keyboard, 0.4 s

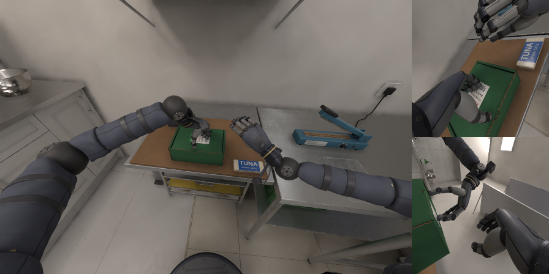R 122 353 424, -34 26 90, -61 -79 0, 35, tips 15 22 125, 21 72 126, 4 72 125, -12 72 122, -27 74 110. L -22 416 422, -4 100 -4, -64 -5 -77, 65, tips 15 -6 125, 21 -87 125, 4 -86 125, -13 -87 122, -27 -90 109. Base. Head -3 43. Camera 1328, 0 68 73, 100 0 0

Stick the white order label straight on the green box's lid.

L> a3 r27 middle 0 -1 1
